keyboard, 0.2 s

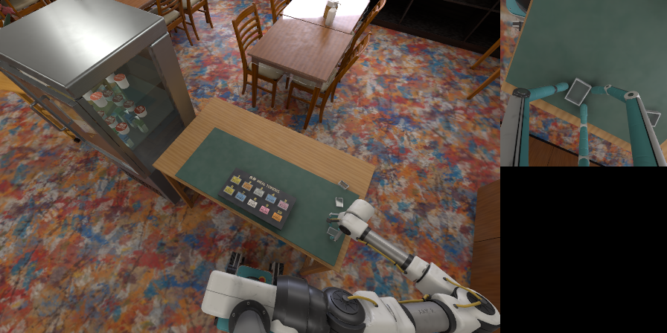R 415 1104 248, 0 100 0, 49 0 87, 48, tips 0 -43 200, 21 12 200, -21 13 200. Base. Camera 1127, 0 88 48, 100 1 0

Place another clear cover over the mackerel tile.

> x16 thumb 0 9 0 index -7 -5 0 middle 6 -3 0
